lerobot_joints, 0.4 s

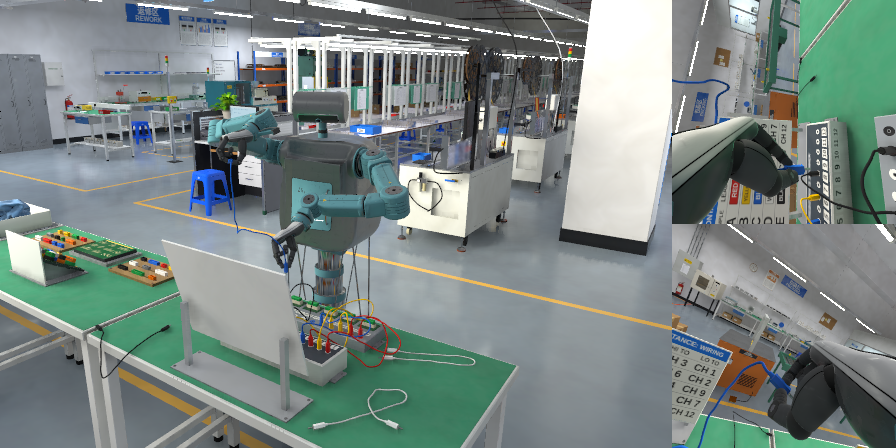R joints 113 10 -80 93 46 -98 97, 560 2 527, 47 11 -88, 85 -33 41, 0, tips 19 36 106, 19 56 107, 6 45 63. L joints 76 48 -88 120 21 -73 36, 521 200 222, 39 42 -82, -80 59 -8, 0, tips 15 -36 124, 16 -57 125, 7 -45 63. Torso joints 381. Base. Camera 1742 1244 832, -79 -55 -28, -57 82 1
{"right_j1.pos": 113.3, "right_j2.pos": 10.4, "right_j3.pos": -79.8, "right_j4.pos": 92.7, "right_j5.pos": 45.6, "right_j6.pos": -98.5, "right_j7.pos": 96.5, "right_grip.pos": 0, "right_thumb_x.pos": 19.4, "right_thumb_y.pos": 35.7, "right_thumb_z.pos": 105.7, "right_index_x.pos": 18.7, "right_index_y.pos": 56.1, "right_index_z.pos": 106.5, "right_middle_x.pos": 6.3, "right_middle_y.pos": 44.5, "right_middle_z.pos": 62.8, "left_j1.pos": 76.0, "left_j2.pos": 48.0, "left_j3.pos": -88.3, "left_j4.pos": 120.3, "left_j5.pos": 21.4, "left_j6.pos": -72.8, "left_j7.pos": 36.1, "left_grip.pos": 0, "left_thumb_x.pos": 15.1, "left_thumb_y.pos": -36.4, "left_thumb_z.pos": 123.7, "left_index_x.pos": 16.0, "left_index_y.pos": -56.7, "left_index_z.pos": 125.2, "left_middle_x.pos": 6.6, "left_middle_y.pos": -45.1, "left_middle_z.pos": 62.8, "t1.pos": 380.5, "forward.pos": 0.0, "left.pos": 0.0, "turn_left.pos": 0.0}

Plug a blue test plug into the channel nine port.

{"right_j1.pos": 112.5, "right_j2.pos": 10.9, "right_j3.pos": -78.5, "right_j4.pos": 91.9, "right_j5.pos": 47.1, "right_j6.pos": -97.7, "right_j7.pos": 95.9, "right_grip.pos": 0, "right_thumb_x.pos": 21.9, "right_thumb_y.pos": 52.5, "right_thumb_z.pos": 95.9, "right_index_x.pos": 22.5, "right_index_y.pos": 40.9, "right_index_z.pos": 97.2, "right_middle_x.pos": 6.3, "right_middle_y.pos": 44.6, "right_middle_z.pos": 62.8, "left_j1.pos": 76.2, "left_j2.pos": 47.2, "left_j3.pos": -88.0, "left_j4.pos": 117.2, "left_j5.pos": 22.2, "left_j6.pos": -70.9, "left_j7.pos": 34.9, "left_grip.pos": 0, "left_thumb_x.pos": 18.7, "left_thumb_y.pos": -60.0, "left_thumb_z.pos": 112.9, "left_index_x.pos": 20.9, "left_index_y.pos": -31.7, "left_index_z.pos": 113.3, "left_middle_x.pos": 6.6, "left_middle_y.pos": -45.2, "left_middle_z.pos": 62.8, "t1.pos": 380.6, "forward.pos": 0.0, "left.pos": 0.0, "turn_left.pos": 0.0}
